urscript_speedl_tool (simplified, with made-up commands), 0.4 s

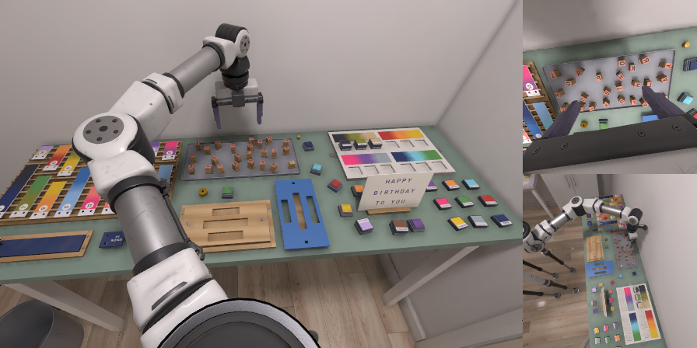R -66 437 605, 0 100 0, 98 0 18, 110. Base. Head -13 48. Camera 571, 0 74 67, 100 0 0

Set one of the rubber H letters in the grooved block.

speedl(in_tool([-0.046, 0.144, 0.156, 0.01, 0.00, 0.70]), a=5)
rq_move(124)
set_base([0.000, 0.000, 0.000])
set_head([0.00, 0.00])
